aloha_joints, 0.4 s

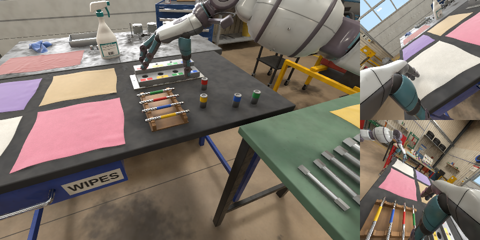R joints 123 54 -72 101 111 -59 -29, 768 -137 999, 12 19 -97, 29 93 22, 119, tips 21 -14 152, 30 130 154, 6 130 154. L joints 34 60 32 117 64 -90 9, 598 579 891, 0 0 -100, -100 0 0, 119, tips 21 13 152, 30 -130 154, 6 -130 154. Torso joints 276. Base. Head -17 41. Camera 259 -25 1232, 72 -22 -66, -30 -96 0
[0.598, 1.042, 0.552, 2.033, 1.123, -1.579, 0.149, 1.00, 0.021, 0.013, 0.152, 0.030, -0.130, 0.154, 0.006, -0.130, 0.154, 2.145, 0.941, -1.258, 1.760, 1.929, -1.036, -0.513, 1.00, 0.021, -0.014, 0.152, 0.030, 0.130, 0.154, 0.006, 0.130, 0.154, 0.276, 0.000, 0.000, 0.000, -0.301, 0.720]

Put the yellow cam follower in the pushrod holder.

[0.597, 1.041, 0.550, 2.033, 1.122, -1.578, 0.149, 1.00, 0.021, 0.013, 0.152, 0.030, -0.130, 0.154, 0.006, -0.130, 0.154, 2.166, 0.967, -1.265, 1.711, 2.018, -1.259, -0.723, 1.00, 0.021, -0.014, 0.152, 0.030, 0.130, 0.154, 0.006, 0.130, 0.155, 0.277, 0.000, 0.000, 0.000, -0.300, 0.720]
